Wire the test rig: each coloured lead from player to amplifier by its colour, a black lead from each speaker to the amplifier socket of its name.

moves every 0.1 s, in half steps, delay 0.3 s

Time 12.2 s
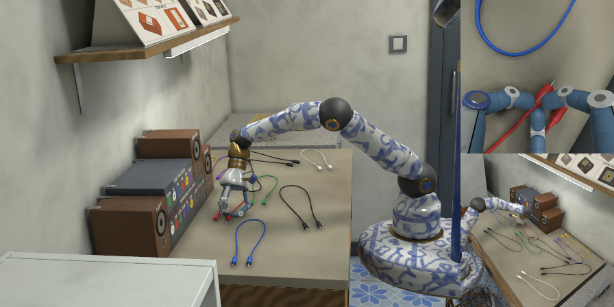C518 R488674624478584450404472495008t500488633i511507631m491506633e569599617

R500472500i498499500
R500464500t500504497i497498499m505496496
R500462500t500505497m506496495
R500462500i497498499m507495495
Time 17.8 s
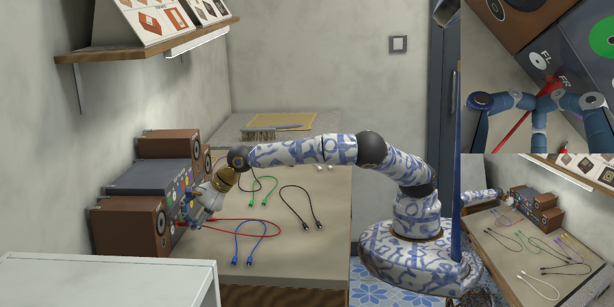C518 R460663589436576511490478597000t500491633i505503630m493507634e581613571

R478504508
R481504506
R482504504
R484504505
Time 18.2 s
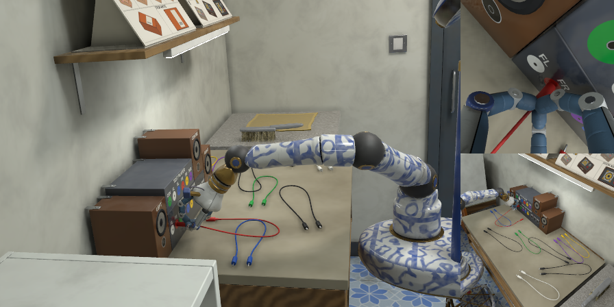C518 R459663589437577511490478597000t500492633i505503629m493507634e579614572

R491502503
R497500503
R501498503
R504498501
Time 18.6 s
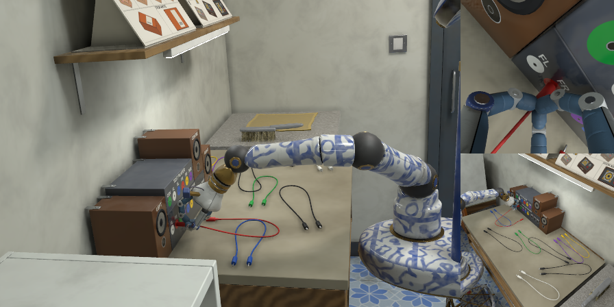C518 R459663589437577511490478597000t500492633i505503629m493507634e579614573

hold
Rt500522481i479487477m527481468
R500498500t500519484i482489482m523483474
Rt500518485
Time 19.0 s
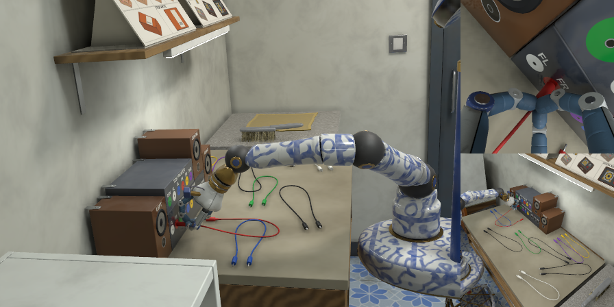C518 R459663589436576511490478597000t500492633i505503630m493507634e580613572

Rt500519485
hold
Rt500518485i482489482
Rt500512489i488493488m516487481
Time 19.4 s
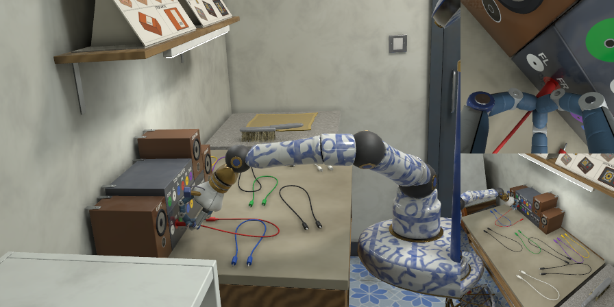C518 R459663589436576511490478597000t500492633i505503630m494507635e580613572

Rt500498496i501500497m502496492
Rt500489499i511506501m491502497
Rt500487500i512507503m488503499
Rt500488502
Rt500496501
Rm498501500
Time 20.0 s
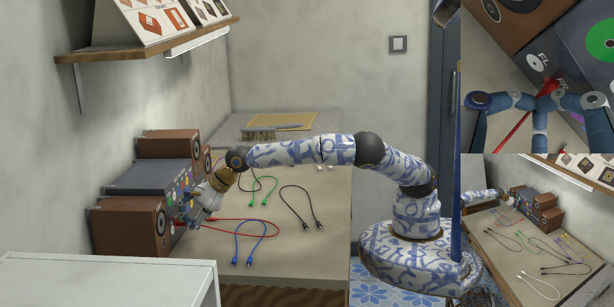C518 R459663589436576511490478597003t500489631i507504629m493507631e580613572

hold
R504500501
R506498500
R513494498
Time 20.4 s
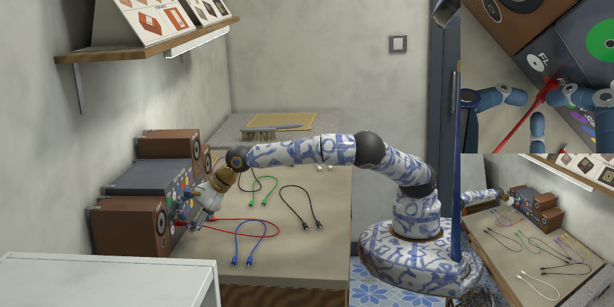C518 R459663589436576511490478597025t500479633i517510633m482510633e580613572

R518488496e516496489
R525478494e523492487
R527472494e526484492
R527470496e525482496
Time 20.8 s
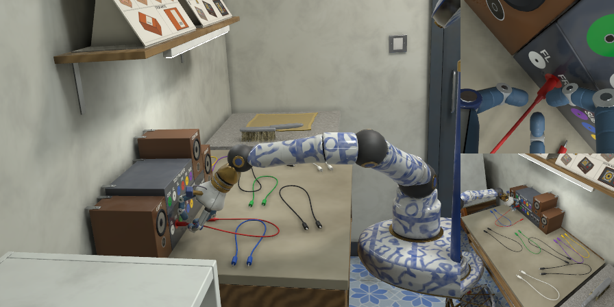C518 R461662589436576511490478597024t500480633i517510633m482510632e581612572

R520472496e520486496
R511484497e511492499
Re503498499
R500500500
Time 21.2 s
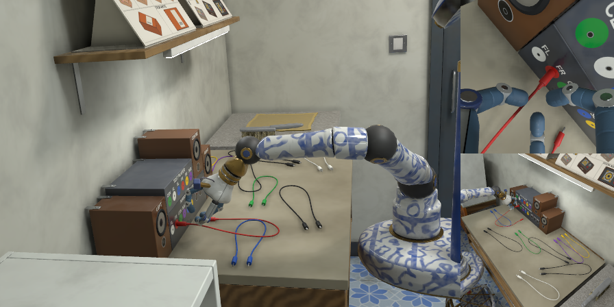C518 R467656588436576511490478597024t500480633i517510633m482510632e587609570

hold
R501498503
R506496515
R515494532503498499500
R530494563504490493500
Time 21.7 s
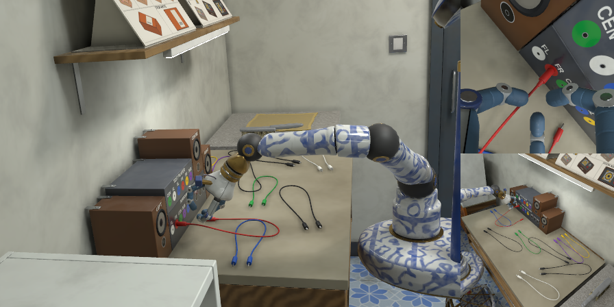C518 R468655587436576511490478597024t500480633i517510633m482510632e588608569

R540498587506484487500
R544508601507478485500
R543520599509476484500
R536534582509480486500
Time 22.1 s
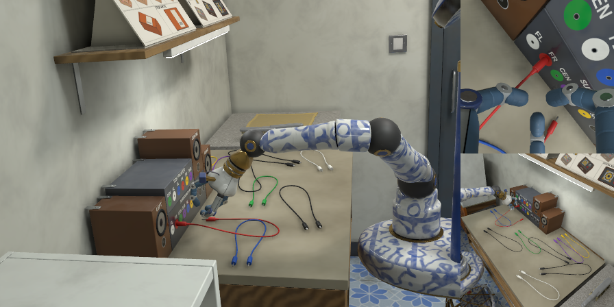C518 R471654595437577510486476596024t500480633i517510633m482510632e590603573

R529546558508486490500
R518540535
R510526520501498498500e492502504
R503514509e494506498
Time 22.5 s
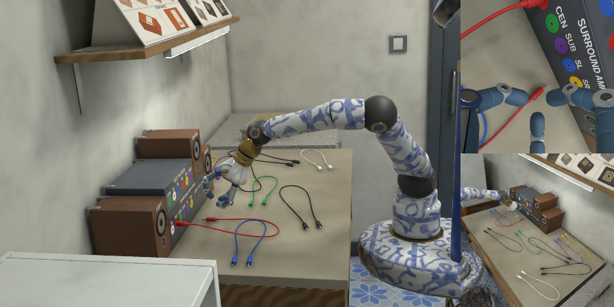C518 R480658615444583505469473591024t500480633i517510633m482510632e591593585

Re497504497
hold
hold
R489506501
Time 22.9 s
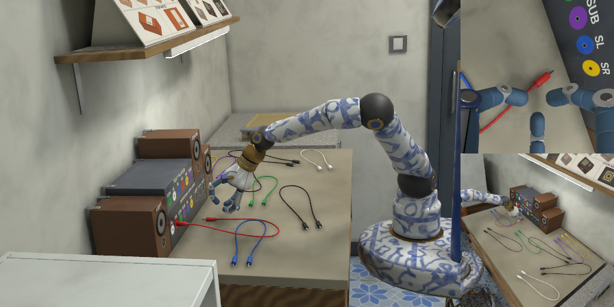C518 R482665620446584504465473590024t500480633i517510633m482510632e590592588

R480512502
R473522504
R472528503
R478530503
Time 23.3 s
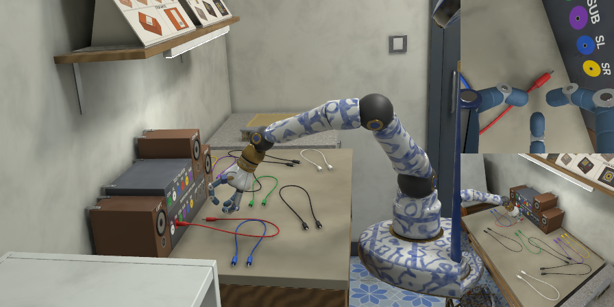C518 R482665620446584504465473590024t500480633i517510633m482510632e589593587

R489528501
R497522501
R500518500
hold
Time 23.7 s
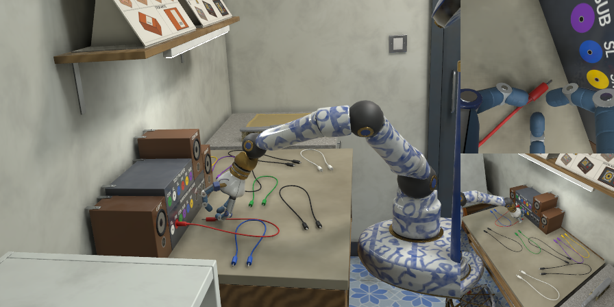C518 R476671621446584505465473590024t500480633i517510633m482510632e583597588

hold
hold
Rt500505500i496497500m504498500
hold
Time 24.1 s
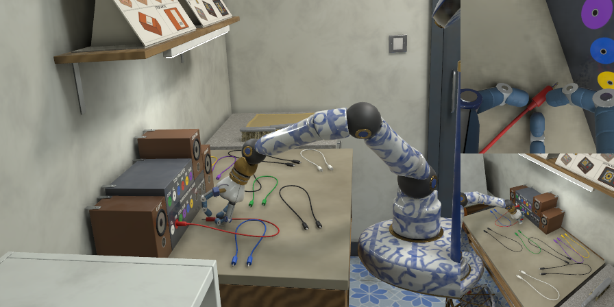C518 R476674621446584504465473590024t500480632i517510633m482510632e582598588

Rt500505500i495497500m504498500
Rt500504500i495498500m504497500
Rt500504500i495498500m504497500
Rt500504500i499500500m504497500
Rt500504500m504498500
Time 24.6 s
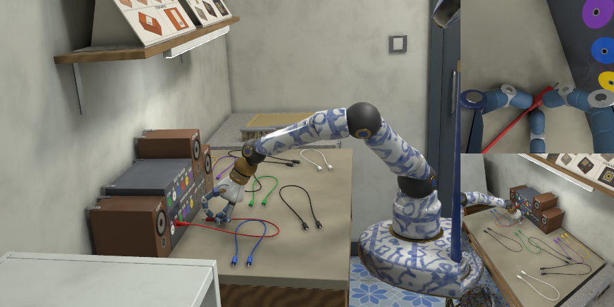C518 R476675621446584504465473590015t500485632i513507633m486508632e581598588

Rt500504500i500500499m501500500
Rt500501499i496498498m502499498
Rt500501497i494496496m504497496
Ri494496497
